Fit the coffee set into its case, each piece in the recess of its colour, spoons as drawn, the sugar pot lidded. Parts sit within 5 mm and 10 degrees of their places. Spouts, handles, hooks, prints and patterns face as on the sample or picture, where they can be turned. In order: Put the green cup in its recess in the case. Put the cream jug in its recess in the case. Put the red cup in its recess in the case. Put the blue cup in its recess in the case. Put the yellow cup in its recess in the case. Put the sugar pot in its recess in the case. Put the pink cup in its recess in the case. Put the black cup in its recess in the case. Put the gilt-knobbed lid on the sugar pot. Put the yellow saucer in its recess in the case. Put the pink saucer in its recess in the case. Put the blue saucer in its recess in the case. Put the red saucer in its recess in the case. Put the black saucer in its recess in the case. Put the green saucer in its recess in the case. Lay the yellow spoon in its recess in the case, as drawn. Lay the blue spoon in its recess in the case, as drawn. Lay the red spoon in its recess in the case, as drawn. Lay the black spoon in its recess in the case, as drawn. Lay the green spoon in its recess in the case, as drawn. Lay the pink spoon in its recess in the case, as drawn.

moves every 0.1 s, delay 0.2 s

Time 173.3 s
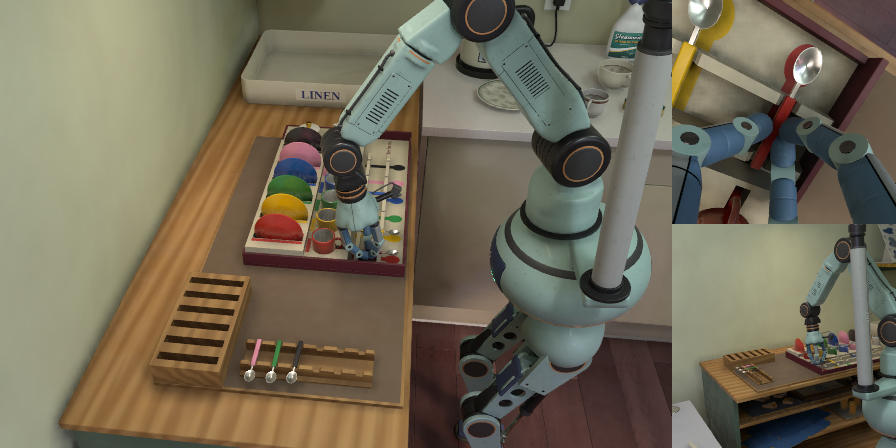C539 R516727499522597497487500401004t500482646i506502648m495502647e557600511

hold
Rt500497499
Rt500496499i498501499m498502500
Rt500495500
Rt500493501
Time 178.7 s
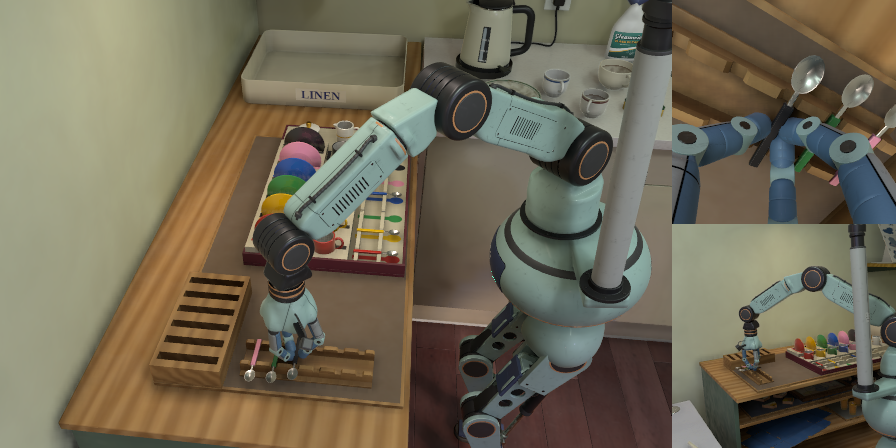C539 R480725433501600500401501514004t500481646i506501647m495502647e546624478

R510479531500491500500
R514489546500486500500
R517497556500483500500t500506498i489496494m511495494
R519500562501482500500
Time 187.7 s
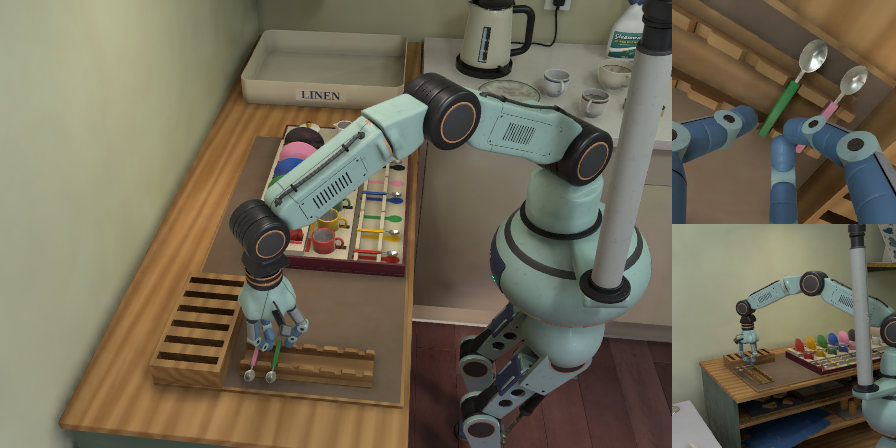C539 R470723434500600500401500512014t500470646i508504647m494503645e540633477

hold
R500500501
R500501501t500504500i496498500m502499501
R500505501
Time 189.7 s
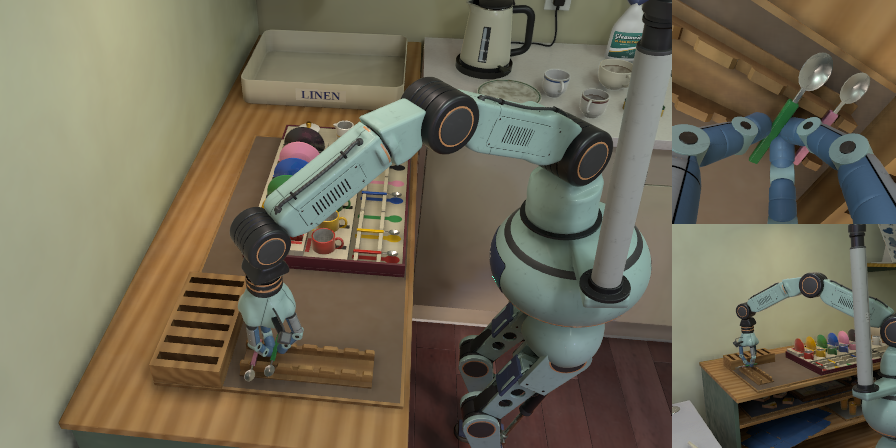C539 R471721434500600500401500511004t500481646i506502648m495501647e542629478

R519487539501482499500
R524496549501477500500t500506497i488495493m511496494
R527500554500476500500t500507497i487494492m512495493
R528500556500475499500t500508497i486493492
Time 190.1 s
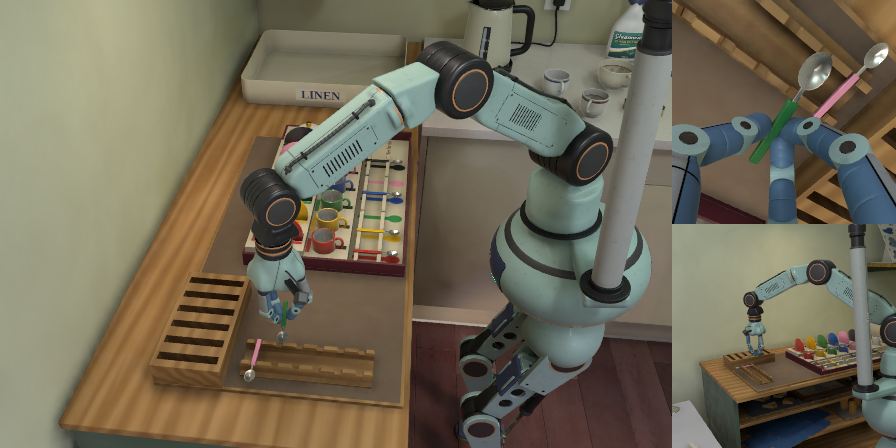C539 R477712447500600500401500490004t500481646i506502648m495501647e549614488

R528500557501474499500i485493491m513494492
R528500555501475499500
R528500555501475499500
R528500556500474499500
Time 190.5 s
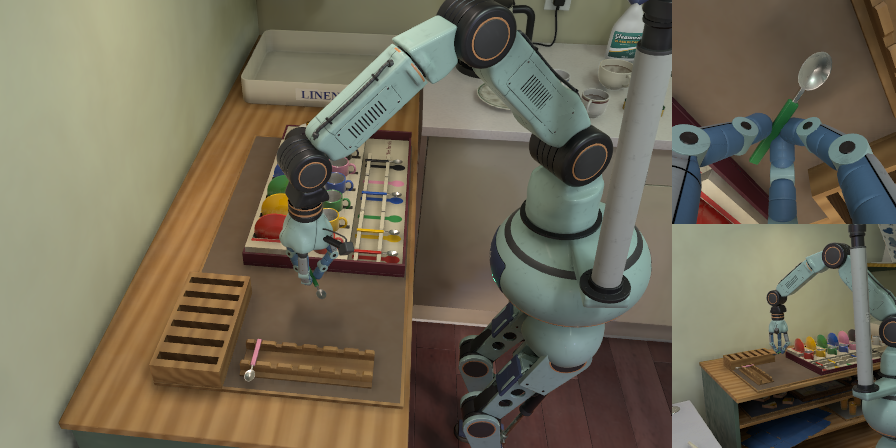C539 R489712472499600500411499454004t500482646i506502648m495501647e558600501

R528500557500474499500
R527500556501475500500
R527500555501475500500
R528501556501474499500
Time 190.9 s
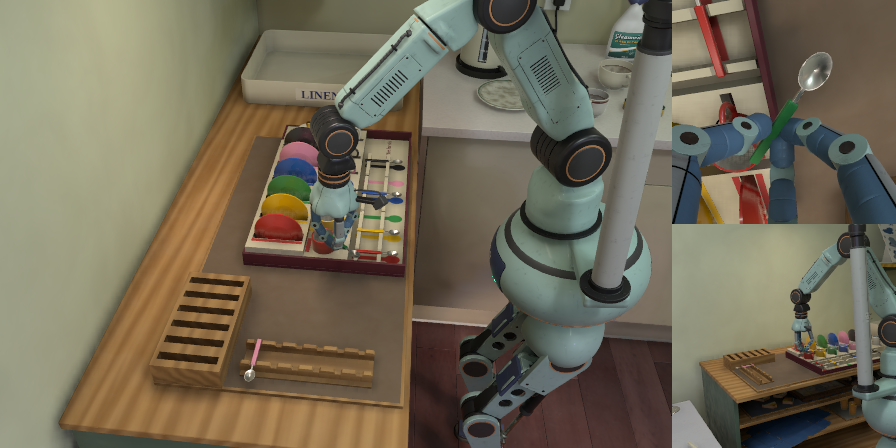C539 R501712496500600499435499424004t500482646i506502648m495501647e568592512

R528503556501475499500
R527507555501475499500
R522518546501479500500
R516528535501484500500
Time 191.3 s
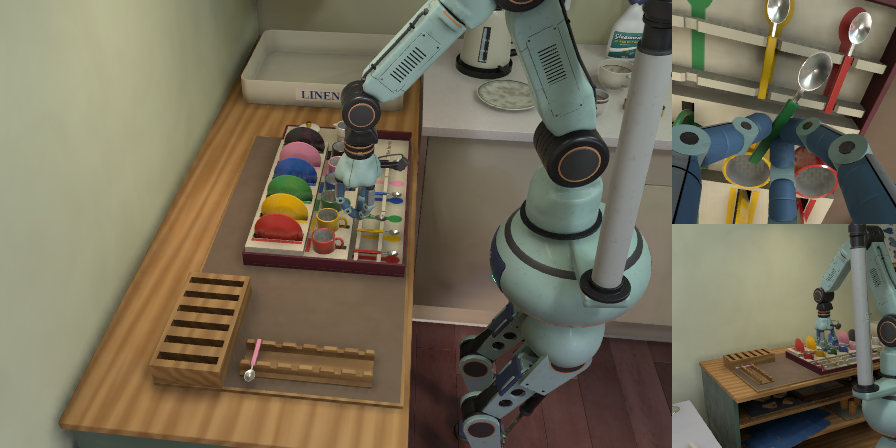C539 R513713520500600499468499405004t500482646i506502648m495501647e576588521

R509526521501490499500
R504518509
R501509503501499500500t500507497i487494492m512495493
Rt500505498i489495494m510496495
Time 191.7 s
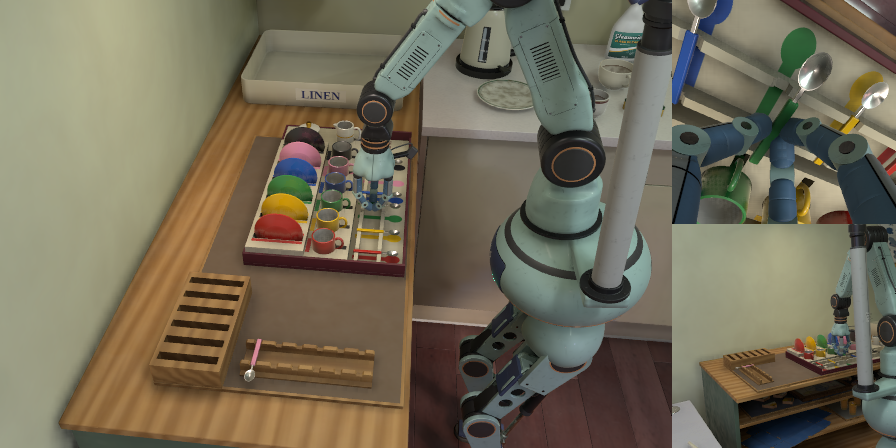C539 R519723533500600499488499401004t500482646i506502648m495501647e571591525

hold
hold
R500501500500499499500m510496494
R500503501
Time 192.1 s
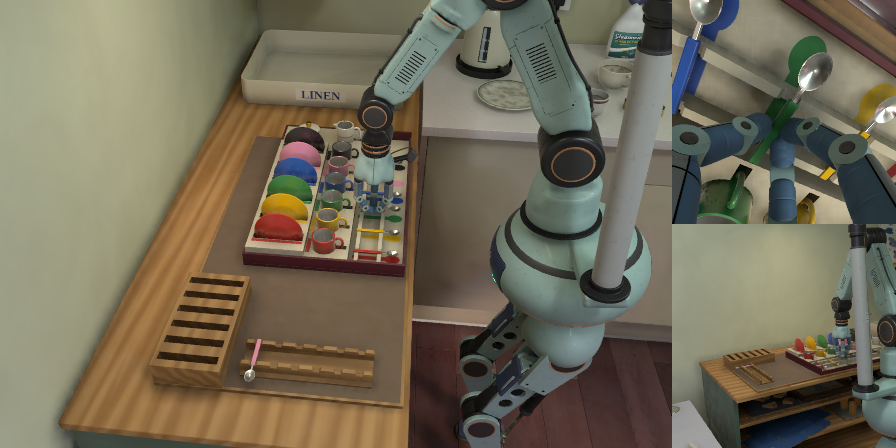C539 R520724534500600500488500401004t500482646i506502648m495502647e571591525

R500504501500499498500
R500504501
R500505500
R500504500
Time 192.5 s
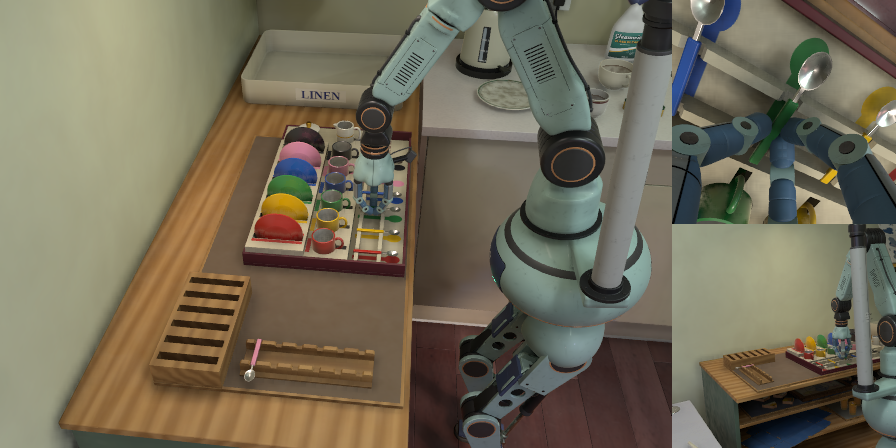C539 R520725534502600500490500401004t500482646i506502648m495502647e569592525

R500504500
R500504500
R500503500
hold
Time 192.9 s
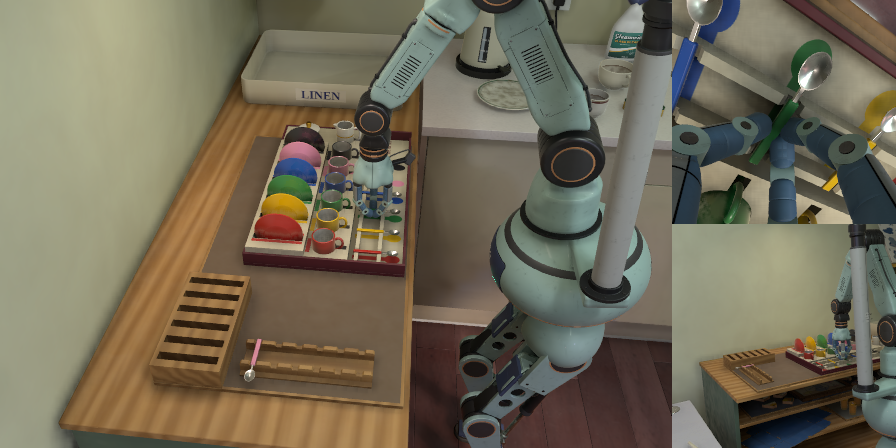C539 R520727534502600500490500401004t500482646i506502648m495502647e567593525

hold
Rt500497499i502503500m499502500
hold
Rt500497499
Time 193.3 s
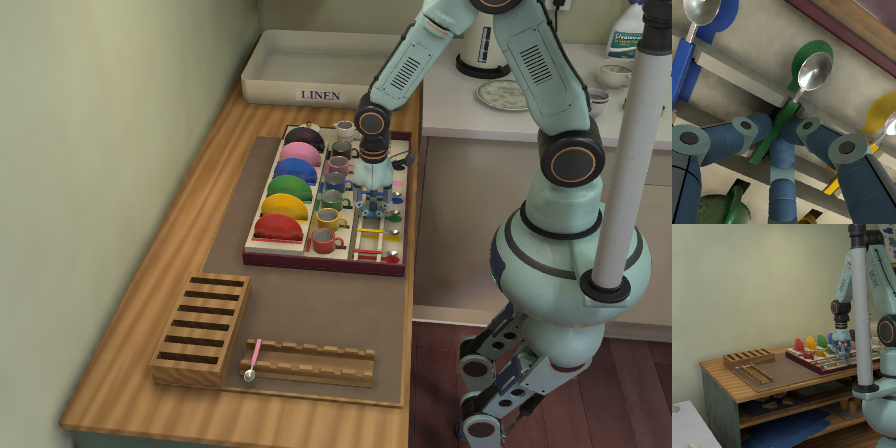C539 R520728534502600500490500401004t500481646i506502648m494502647e567593525

R501501499t500496499i500501499m500501499
Rt500494500m501501499
Rt500493501m501500499
R500501500m502500498
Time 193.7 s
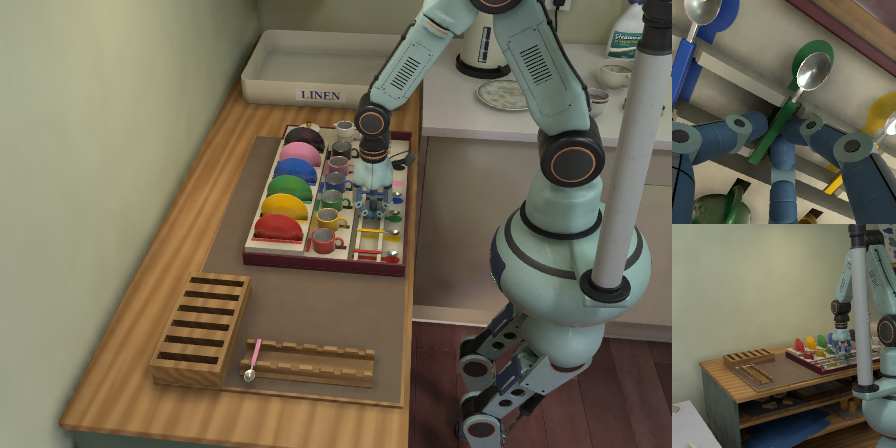C539 R520728534502600500490500401009t500477645i506503647m493502646e567593525

hold
Rm503500498
hold
hold
R500499499
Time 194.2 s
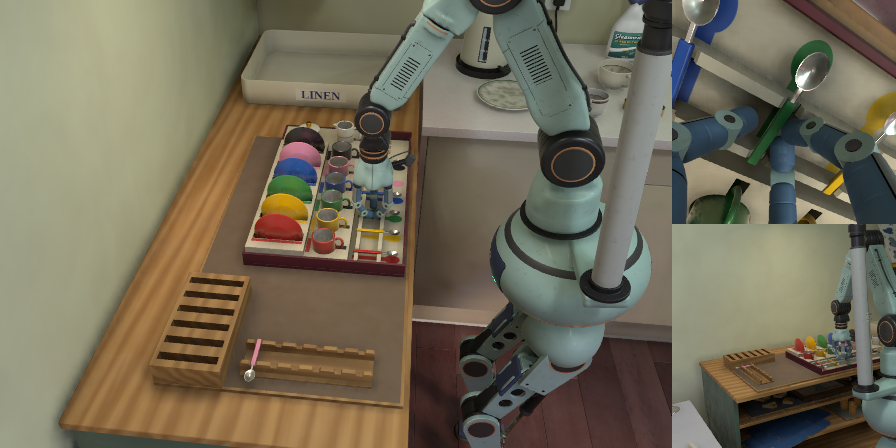C539 R520728534502600500490500401013t500471646i506503646m493502645e567593525

R500496498
R500492498
R498486495500502501500
R490474485500507501500t500499500
R483466473500513500500
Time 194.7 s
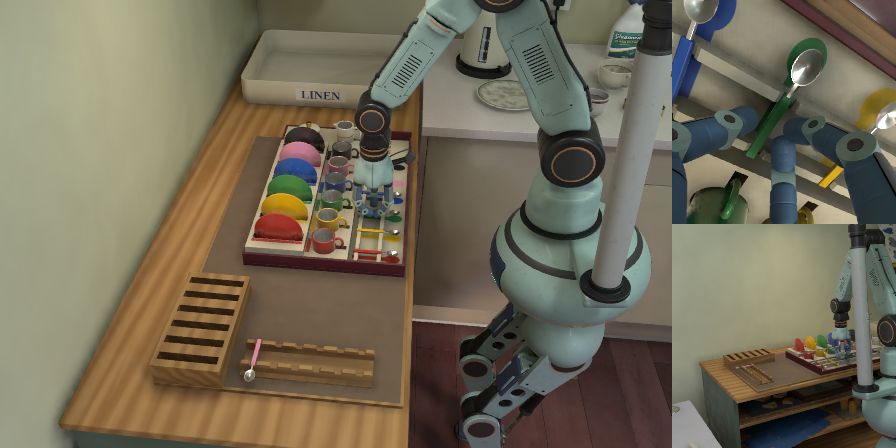C539 R520725533502600500489500401014t500471646i508504647m494503645e569592525

R476471460500518500500
R470482451500522500500
R467492446500525500500
R467498444500526501500
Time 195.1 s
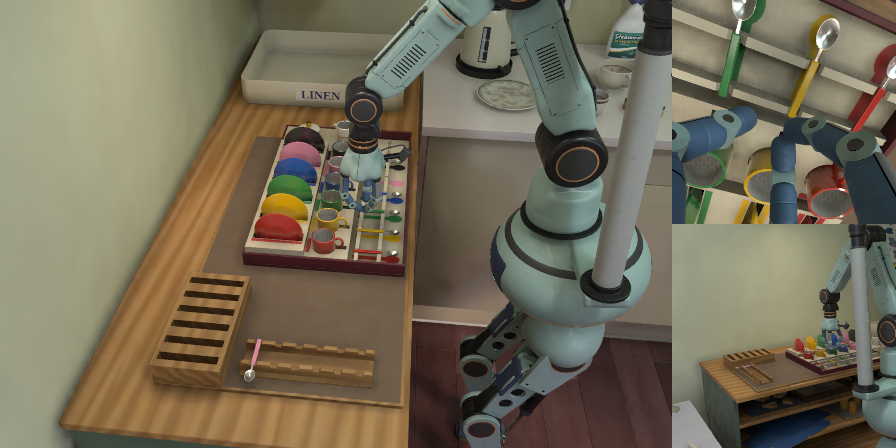C539 R510712517501600500464501407014t500470646i508504647m494503645e572590518

R468500445500525501500
R467500445499525501500
R467501445499525501500
R467501445499525501500
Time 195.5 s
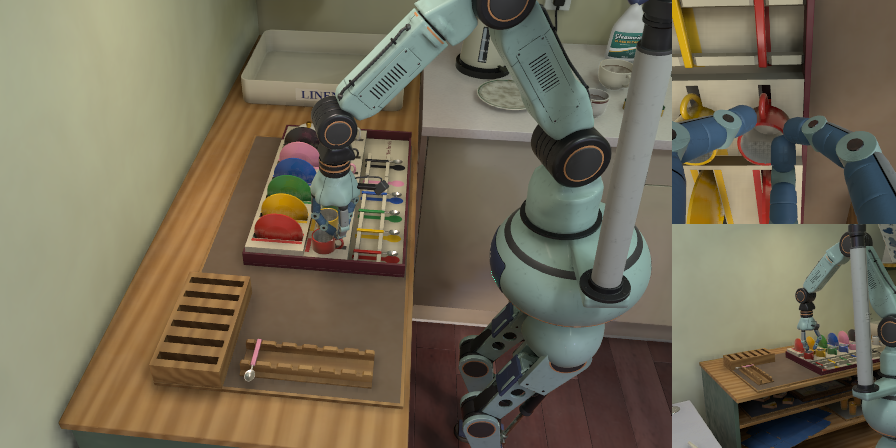C539 R495711492501600501432501427014t500470646i508504647m494503645e562596509

R466501445500526501500
R467501446500526501500
R467501445499525501500
R466501445499525501500
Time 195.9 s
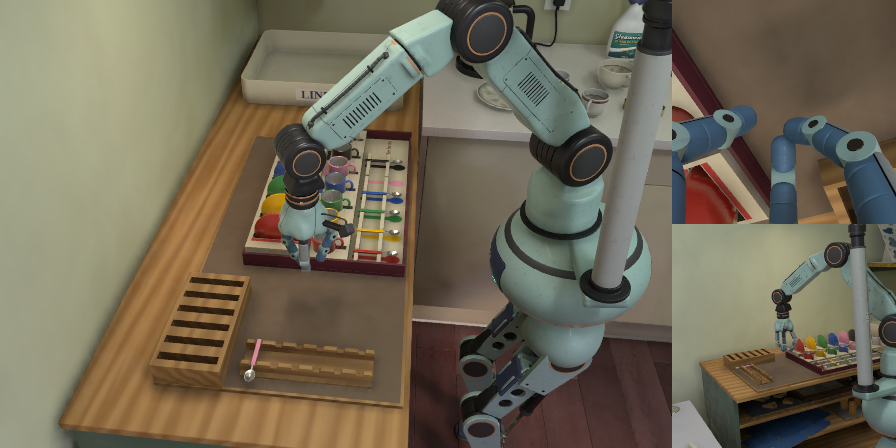C539 R481712469501600501409501458014t500470646i508504647m494503645e552607497

R467503446499525501500
R468507447499525502500
R473519455500521502500
R479530466500516501500
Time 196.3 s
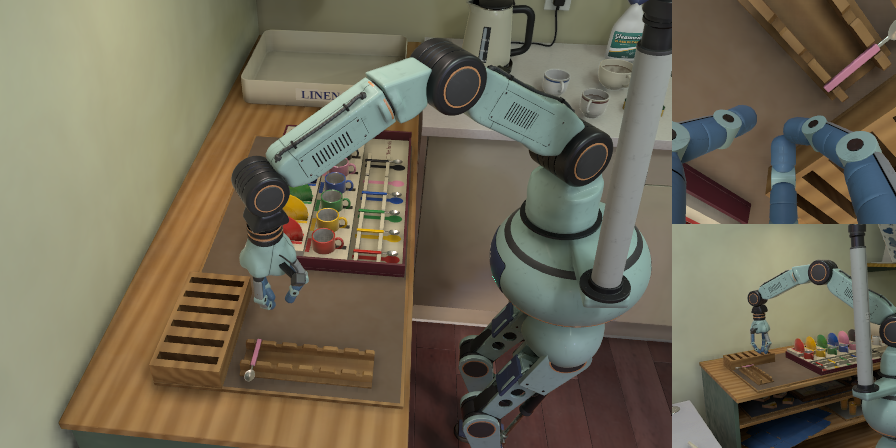C539 R469712448501600501401501489014t500470646i508504647m494503645e544620487

R486529479499510501500
R493519491499504501500
R498508498
hold
